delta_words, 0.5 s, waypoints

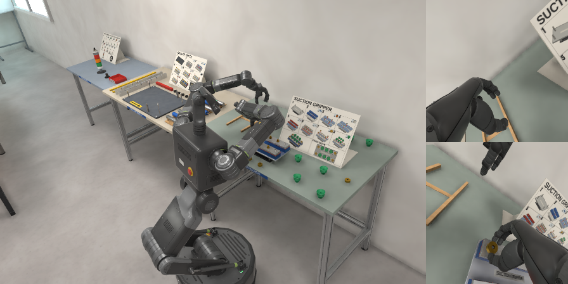R 157 1110 1758, 0 100 0, 87 0 50, 25, tips 17 27 124, 24 67 126, 6 67 125, -10 43 56, -22 42 51. L 204 1022 1946, 1 100 0, -80 1 -60, 53, tips 15 -13 124, 23 -81 125, 7 -81 125, -10 -40 66, -21 -39 59. Base. Camera 2066, -6 55 83, 99 11 0

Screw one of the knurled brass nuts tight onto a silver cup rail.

R right 3 up 3 near 1 ccw 40 open 13t498494500i499507500m500505501r500499507l500499506 L down 1 away 1 tipaway 0 close 1t500499500i500500500m500500500r500500500l500500500 B500500500
